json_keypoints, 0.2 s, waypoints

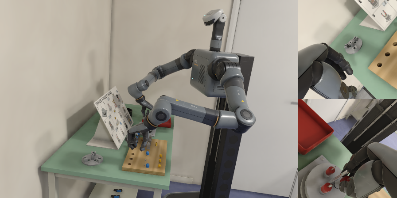R 388 -132 103, 3 0 -100, -100 9 -3, 7, tips 17 35 123, 24 58 124, 6 59 124, -14 43 56. L 528 376 172, 0 0 -100, -81 59 0, 23, tips 16 -27 124, 25 -67 125, 6 -66 125, -13 -40 67. Base. Camera 692 1313 679, -20 -94 -29, -98 18 8
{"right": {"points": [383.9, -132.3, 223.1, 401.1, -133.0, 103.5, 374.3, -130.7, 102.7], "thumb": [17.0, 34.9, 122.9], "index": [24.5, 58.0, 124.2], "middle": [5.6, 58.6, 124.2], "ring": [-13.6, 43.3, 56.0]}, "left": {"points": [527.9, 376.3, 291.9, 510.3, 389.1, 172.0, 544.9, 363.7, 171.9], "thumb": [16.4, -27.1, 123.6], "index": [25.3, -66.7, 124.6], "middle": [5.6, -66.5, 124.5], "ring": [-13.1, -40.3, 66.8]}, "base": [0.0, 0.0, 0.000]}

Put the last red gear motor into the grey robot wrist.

{"right": {"points": [382.9, -131.4, 220.9, 396.6, -131.9, 101.3, 376.7, -130.1, 100.7], "thumb": [18.4, 47.9, 118.8], "index": [23.5, 51.3, 121.7], "middle": [5.6, 51.8, 121.2], "ring": [-13.4, 43.4, 56.0]}, "left": {"points": [527.8, 376.3, 291.6, 510.2, 389.1, 171.7, 544.8, 363.7, 171.6], "thumb": [16.5, -26.7, 123.6], "index": [25.4, -66.8, 124.6], "ring": [-13.2, -40.2, 66.0]}}
